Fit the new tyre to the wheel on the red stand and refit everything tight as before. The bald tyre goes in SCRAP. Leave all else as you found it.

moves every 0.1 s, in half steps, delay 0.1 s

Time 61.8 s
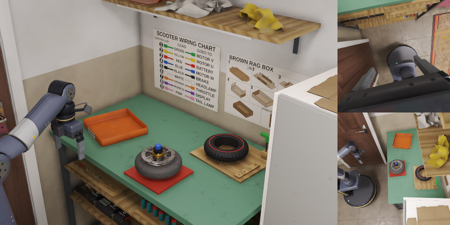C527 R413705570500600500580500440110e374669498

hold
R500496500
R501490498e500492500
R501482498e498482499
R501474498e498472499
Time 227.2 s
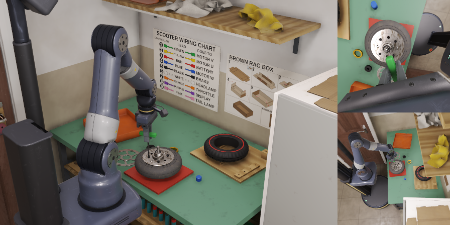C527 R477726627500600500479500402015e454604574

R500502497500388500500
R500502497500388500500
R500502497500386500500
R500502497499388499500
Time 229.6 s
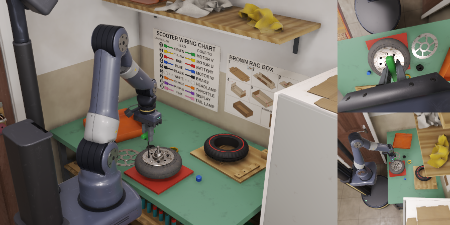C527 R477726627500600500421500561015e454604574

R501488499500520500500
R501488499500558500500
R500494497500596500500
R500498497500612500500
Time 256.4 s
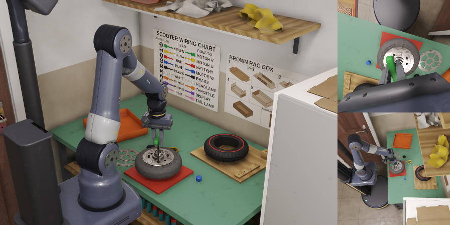C527 R487726618500600500402500521015e457603570

hold
hold
R500502497501452501500
R500502497501404501500
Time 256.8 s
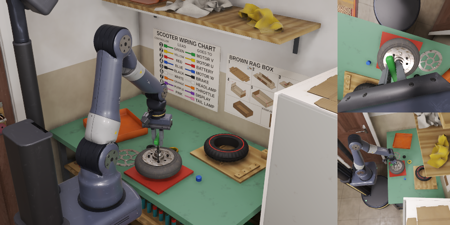C527 R487726618500600500402500521015e457603570

R499502499500384500500
R499502499499384499500
R499502499499382499500
R500502497500382500500
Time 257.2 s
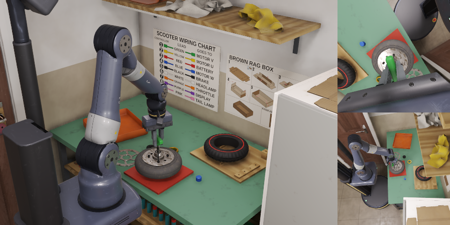C527 R487726618500600500416500446015e457603570

R500502497500382500500
R500502497500384500500
R500502497499382499500
R500502497499382499500
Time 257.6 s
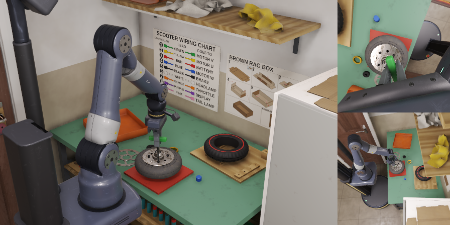C527 R487726617500600501487501401015e457603570

R500502497499384499500
R500502497500384500500
R500502497500380500500
R500502497499382499500
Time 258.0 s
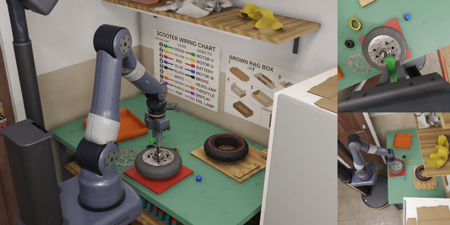C527 R487726617500600501568501427015e457603569

R500502497499382499500
R501502499499384499500
R501502499500384500500
R501502499499382499500
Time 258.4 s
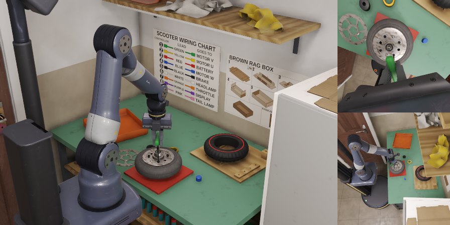C527 R487726617500600500600500504015e457603569

R501502499500382497500
R501502499500380497500
R501502499500382500500
R501502499499382499500
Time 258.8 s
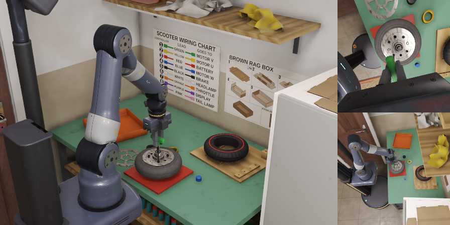C527 R487726617500600501561500580015e457603569

R500502500500382497500
R500502500501382499500
R500502500500382500500
R500502500500390500500
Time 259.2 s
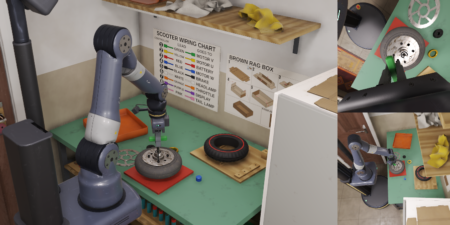C527 R488726617500600500478500598015e457603570

R500502500501430499500
R500502497501474499500
hold
hold
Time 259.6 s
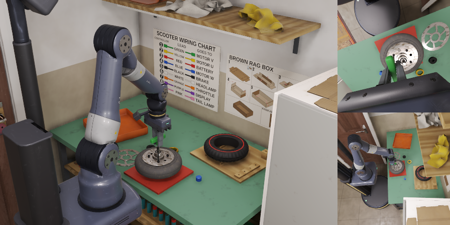C527 R488726617500600501432500573015e457603569

R500494500500506500500
R500488500500518500500
R501490499500556500500
R500496497501596501500
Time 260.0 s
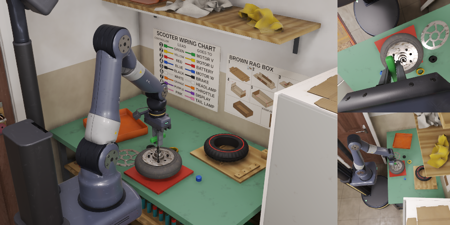C527 R488725618500600500436500577015e456603569

R500498497500614503500
R500498497499616501500
R501500499500616500500
R500500497500616500500
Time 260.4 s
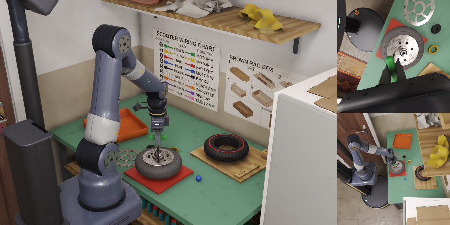C527 R488724617500600500510500600015e456603568

R500500497501618501500
R499498499501618501500
R499498499500620500500
R499498499499618501500
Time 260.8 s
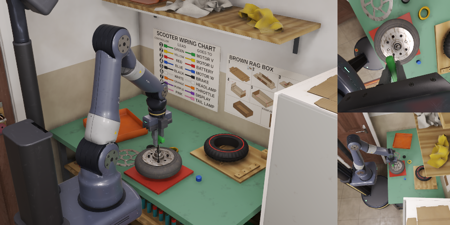C527 R488724617500600501583500556015e456603568

R499500499501618501500
R500500500501618501500
R500500500501618501500
R500498500501618501500
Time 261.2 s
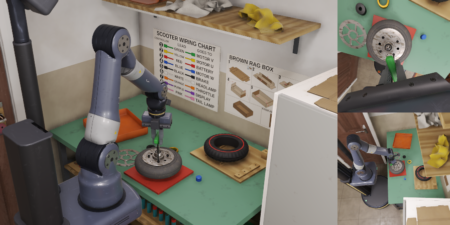C527 R487724617500600500596500472015e456603568

R500498497500616500500
R499500499499618501500
R500500500501616501500
R500498500501618501500
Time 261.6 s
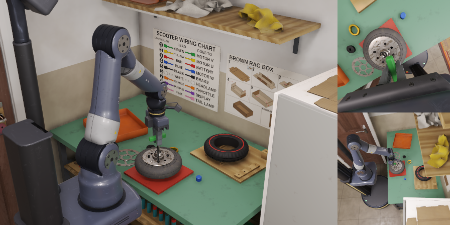C527 R487724617500600500539500408015e456603568

R501498499501618501500
R501500499500618500500
R500500500500618500500
R500500500500618500500
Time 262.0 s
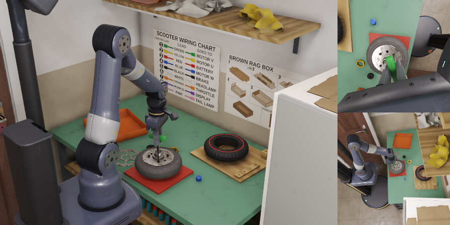C527 R487724617500600500454500411015e456603568

R501500499501616501500
R501502499501610501500
R501506499500570500500
R499510499
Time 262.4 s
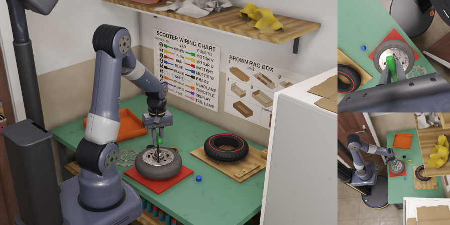C527 R487724618500600501403500477015e456603569

R499508499500496500500
R499502499500478500500
R499502499500440500500
R500502497500402500500
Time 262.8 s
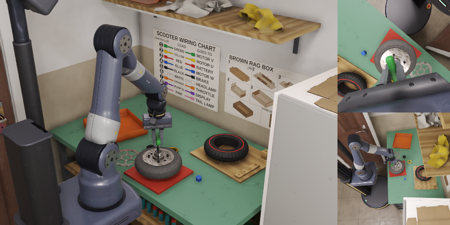C527 R487726618500600500402500481015e457603570

R500502497500386500500
R500502497500382500500
R499502499500380500500
R500502497500382500500
